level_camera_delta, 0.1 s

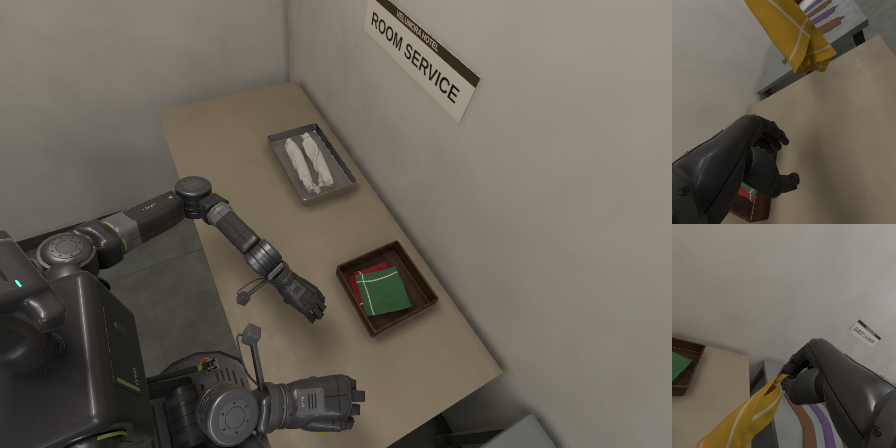R 66 663 97, 40 91 14, 91 -41 4, 0, tips 9 51 120, 17 55 125, 3 55 126, -12 49 122, -27 52 110. L -16 927 334, 14 99 5, -81 8 58, 45, tips 15 -17 124, 21 -77 126, 4 -77 126, -13 -77 122, -27 -79 109. Base. Camera 1875, 7 82 56, 100 -8 0

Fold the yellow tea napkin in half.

R500500500t510518490i502484493m501491495r500500500 L500500500500500500501t500500500i500501500m500500500r500501500l500500500 B500500500
